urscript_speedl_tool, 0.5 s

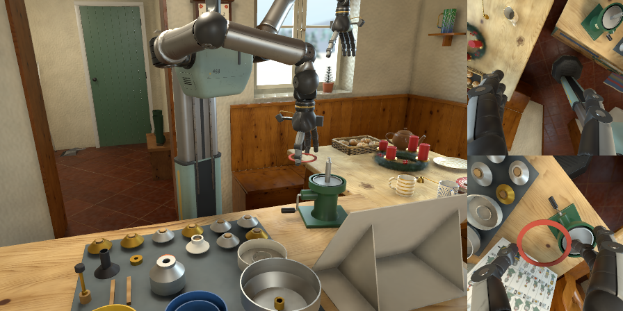R 218 342 1026, 1 100 0, 45 -1 89, 87, tips 0 -55 145, 23 83 143, 0 50 146, -23 82 143. L 449 41 1486, 0 100 0, -77 0 -63, 126, tips 0 76 145, 23 -74 147, 0 -74 147, -23 -74 147. Base. Camera 607, -1 31 95, 100 2 0

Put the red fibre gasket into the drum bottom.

speedl(in_tool([-0.111, 0.184, 0.023, 0.00, 0.00, 0.00]), a=5) # right
rq_move(110) # right
set_thumb([0.000, 0.000, 0.000]) # right
set_index([0.000, 0.000, 0.000]) # right
set_middle([0.000, 0.000, 0.000]) # right
set_ring([0.000, 0.000, 0.000]) # right
speedl(in_tool([0.000, -0.001, 0.000, 0.00, 0.00, 0.00]), a=5) # left
rq_move(0) # left
set_thumb([0.000, 0.000, 0.000]) # left
set_index([0.000, 0.000, 0.000]) # left
set_middle([0.000, 0.000, 0.000]) # left
set_ring([0.000, 0.000, 0.000]) # left
set_base([0.000, 0.000, 0.000])
